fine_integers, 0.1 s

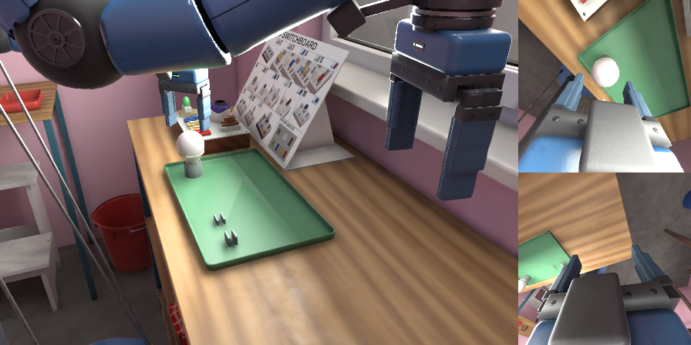R 570 -295 279, 0 0 -100, 0 -100 0, 94. L 338 247 135, 0 0 -100, 84 -55 0, 75. Base. Camera 356 -625 457, 14 87 -46, 99 -17 -2
56965,-29470,27907,31415,-2,-7,9400,33828,24698,13451,-27631,-14929,38,7484,0,0,0

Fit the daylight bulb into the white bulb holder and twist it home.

56977,-29481,27896,31416,-2,-4,9400,33844,24696,12774,-27640,-14941,36,7484,14,9,0
